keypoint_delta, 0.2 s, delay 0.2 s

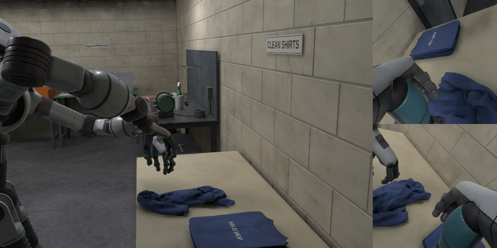R -124 450 1398, 0 100 -1, 80 1 60, 70, tips 22 13 153, 30 103 155, 6 103 155. L -138 602 1693, 0 100 1, -72 -1 70, 37, tips 22 -29 153, 30 -87 155, 6 -88 155. Base. Camera 774, -1 22 98, 100 3 0

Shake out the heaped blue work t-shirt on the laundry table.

R500500500496500497504500502t500499500i500501500m500500500 L511526470510500512493499487t500500500i500500500m500500500 B500500500
